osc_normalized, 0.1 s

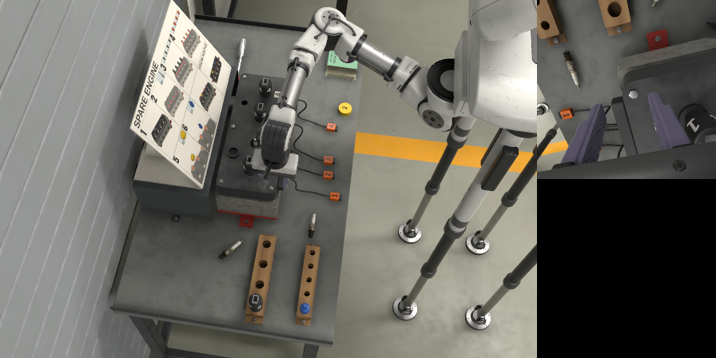R 645 213 198, 1 0 -100, 100 0 1, 46. Base. Camera 530 1017 1681, 8 -48 -87, -99 -16 0

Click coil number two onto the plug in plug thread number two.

[0.002, 0.146, -0.025, 0.000, 0.000, 0.000, 0.17, 0.000, 0.000, 0.000]
